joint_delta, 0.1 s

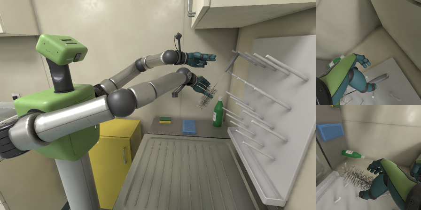R joints 107 -19 -92 43 -84 32 124, 652 331 358, 80 21 -56, -24 97 2, 72, tips 15 1 124, 21 88 126, 4 88 125, -12 88 122, -28 89 109. L joints -49 125 72 103 35 -78 172, 659 356 543, 99 -13 -5, -12 -98 12, 60, tips 14 -9 125, 25 -84 125, 6 -84 125, -10 -40 66, -21 -39 59. Camera 598 -526 615, -24 90 -36, 97 25 -2

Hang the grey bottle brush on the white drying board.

R529526482565478496569522t500489499i500511500m500512500r500512500l500510496 L522464498552506479494501t500501499i499499499m500500500r500500501l500500500
